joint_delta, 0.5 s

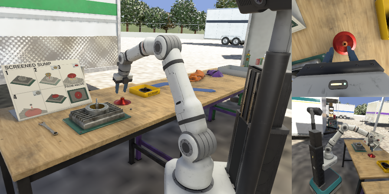R joints 52 27 83 0 52 0, 456 -510 88, 19 -25 -95, -79 -61 0, 44. Torso joints 302. Base. Camera 213 685 461, 7 -94 -32, -100 -8 3

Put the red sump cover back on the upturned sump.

R516527493499476499500
